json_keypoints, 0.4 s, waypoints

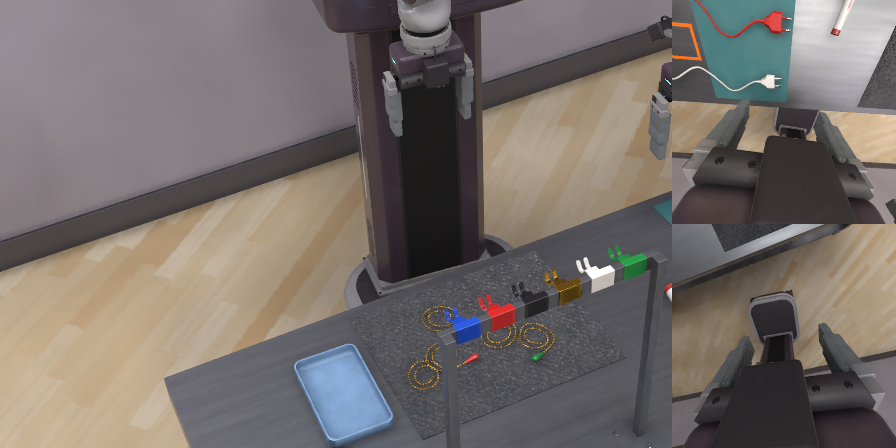R 324 -129 186, 0 0 -100, 0 -100 0, 94. L 491 197 162, 0 0 -100, 0 -100 0, 94. Base. Camera 1587 -538 1128, -75 15 -65, 28 96 -10
{"right": {"points": [323.7, -128.9, 306.5, 323.5, -72.0, 186.4, 323.6, -186.0, 186.5]}, "left": {"points": [490.6, 197.2, 282.3, 490.5, 140.0, 162.3, 490.5, 254.0, 162.2]}, "base": [0.0, 0.0, 0.000]}

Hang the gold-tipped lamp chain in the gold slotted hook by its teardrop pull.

{"right": {"points": [325.8, -129.2, 305.7, 325.7, -72.3, 185.7, 325.7, -186.3, 185.7]}, "left": {"points": [492.6, 196.9, 281.2, 492.5, 139.8, 161.2, 492.5, 253.8, 161.2]}, "base": [-0.2, 0.0, 0.000]}
